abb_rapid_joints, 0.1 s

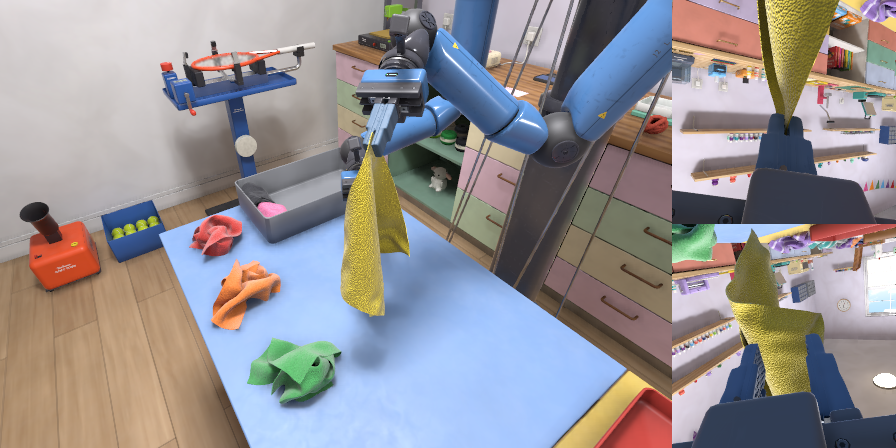R joints 9 -9 90 85 -70 83, 467 -67 157, 47 87 -14, -88 47 -1, 35. L joints -45 18 111 -62 -98 -136, 544 31 375, 74 49 -46, -51 86 11, 2. Torso joints 777. Base. Camera 850 402 607, -42 -66 -62, -83 56 -3
T_ROB_R: MoveAbsJ [9.2,-9.2,89.9,84.6,-70.0,82.6], vmax, fine, tool0;
T_ROB_R: g_MoveTo 35.3;
T_ROB_L: MoveAbsJ [-44.5,18.2,110.5,-61.5,-98.4,-136.3], vmax, fine, tool0;
T_ROB_L: g_MoveTo 1.9;
Set_torso [777.1];
Set_base [0.0,0.0,0.0];

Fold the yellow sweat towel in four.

T_ROB_L: MoveAbsJ [-44.8,18.5,109.4,-62.8,-98.3,-140.4], vmax, fine, tool0;
T_ROB_L: g_MoveTo 0.3;
Set_base [0.0,-0.1,0.0];
